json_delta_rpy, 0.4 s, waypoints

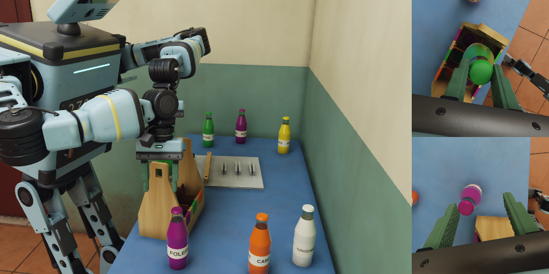R 487 -220 259, 7 -18 -98, -92 -39 0, 60. L 407 -50 306, 11 -23 -97, -91 -41 0, 29. Base. Camera 902 -921 697, -36 86 -35, 92 39 1

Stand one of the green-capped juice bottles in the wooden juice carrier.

{"right": {"position": {"x": 28.8, "y": 29.5, "z": -38.0}, "rotation": {"roll": -2.1, "pitch": -0.9, "yaw": -14.0}}, "left": {"position": {"x": -30.8, "y": -19.6, "z": -12.0}, "rotation": {"roll": 0.0, "pitch": 0.0, "yaw": -2.0}, "grip": 0.00}, "base": {"forward": 0.7, "left": -0.5, "turn_left": 0.0}}
